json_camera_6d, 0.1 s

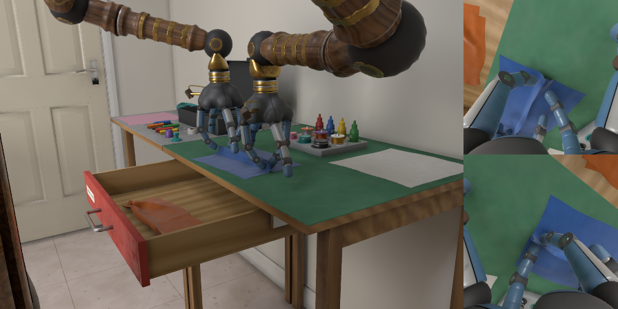R 90 20 1039, 4 97 26, -26 -24 93, 195, tips 0 -139 160, 10 0 178, 0 139 161, -9 0 178. L -28 -34 1201, 4 97 26, -27 -24 93, 195, tips 0 139 160, 24 0 178, 0 -138 162, -25 0 179. Base. Camera 1134, -3 -97 -26
{"right": {"position": [0.090, 0.020, 1.039], "rotation": [-0.964, 0.103, -0.245, -0.263, -0.239, 0.935], "gripper": 0.195, "thumb": [0.000, -0.139, 0.160], "index": [0.010, 0.000, 0.178], "middle": [0.000, 0.139, 0.161], "ring": [-0.009, 0.000, 0.178]}, "left": {"position": [-0.028, -0.034, 1.201], "rotation": [-0.963, 0.103, -0.248, -0.266, -0.238, 0.934], "gripper": 0.195, "thumb": [0.000, 0.139, 0.160], "index": [0.024, 0.000, 0.178], "middle": [0.000, -0.138, 0.162], "ring": [-0.025, 0.000, 0.179]}, "base": [0.000, 0.000, 0.000]}

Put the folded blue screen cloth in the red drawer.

{"right": {"position": [0.090, 0.020, 1.039], "rotation": [-0.964, 0.103, -0.245, -0.263, -0.239, 0.935], "gripper": 0.195, "thumb": [0.000, -0.139, 0.160], "index": [0.005, 0.000, 0.175], "middle": [0.000, 0.139, 0.161], "ring": [-0.005, 0.000, 0.176]}, "left": {"position": [-0.028, -0.034, 1.201], "rotation": [-0.963, 0.103, -0.248, -0.266, -0.238, 0.934], "gripper": 0.195, "thumb": [0.000, 0.139, 0.160], "index": [0.026, 0.000, 0.178], "middle": [0.000, -0.139, 0.161], "ring": [-0.027, 0.000, 0.179]}, "base": [0.000, 0.000, 0.000]}
